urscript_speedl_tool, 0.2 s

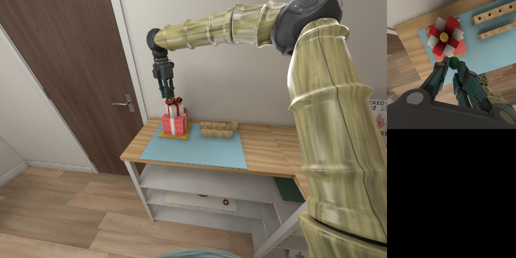R -133 251 664, 6 100 6, 74 0 -68, 20. Camera 544, 0 58 82, 100 0 0

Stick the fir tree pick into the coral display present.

speedl(in_tool([-0.107, -0.156, 0.015, 0.02, -0.01, 0.12]), a=5)
rq_move(214)
